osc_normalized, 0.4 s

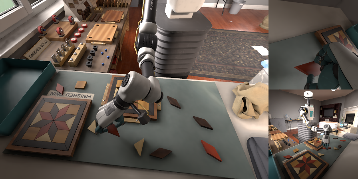R 605 -407 50, 1 0 -100, 35 -94 0, 18, tips 17 24 107, 17 69 108, 6 44 64, -10 41 58, -21 40 52. Base. Camera 811 -340 538, -63 6 -77, 8 100 1

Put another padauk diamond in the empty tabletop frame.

[-0.564, 0.144, 0.009, 0.008, 0.003, -0.002, 0.95, 0.000, 0.000, 0.000, 0.000, 0.000, 0.000, 0.000, 0.007, -0.009, -0.006, 0.004, -0.004, -0.003, 0.008, -0.007, 0.000, 0.000, 0.000]
